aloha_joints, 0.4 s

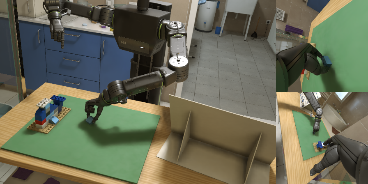R joints 108 77 -90 120 108 -66 -9, 439 -243 267, 0 0 -100, 61 79 0, 60, tips 12 -10 103, 13 88 104, 5 37 63, -8 34 55, -18 33 50. L joints 74 31 -91 73 114 -45 -90, 590 57 26, 38 -12 -92, 31 95 0, 16, tips 13 -18 104, 12 -57 105, 6 -38 53, -9 -35 47, -18 -35 43. Torso joints 704. Base. Camera 1452 678 742, -80 -37 -47, -47 88 9
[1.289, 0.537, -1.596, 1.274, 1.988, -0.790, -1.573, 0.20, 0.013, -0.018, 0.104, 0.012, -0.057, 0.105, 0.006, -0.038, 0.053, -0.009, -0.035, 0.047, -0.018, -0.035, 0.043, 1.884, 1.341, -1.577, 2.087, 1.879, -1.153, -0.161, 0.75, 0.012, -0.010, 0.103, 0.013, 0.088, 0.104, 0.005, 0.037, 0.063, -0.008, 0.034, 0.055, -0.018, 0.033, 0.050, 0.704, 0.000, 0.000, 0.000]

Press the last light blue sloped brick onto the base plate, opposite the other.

[1.291, 0.537, -1.595, 1.275, 1.989, -0.792, -1.572, 0.23, 0.013, -0.016, 0.104, 0.012, -0.059, 0.105, 0.006, -0.038, 0.053, -0.009, -0.035, 0.047, -0.018, -0.035, 0.043, 1.884, 1.341, -1.577, 2.087, 1.879, -1.153, -0.160, 0.47, 0.013, 0.006, 0.104, 0.013, 0.074, 0.105, 0.005, 0.037, 0.062, -0.008, 0.034, 0.055, -0.017, 0.033, 0.050, 0.704, 0.000, 0.000, 0.000]
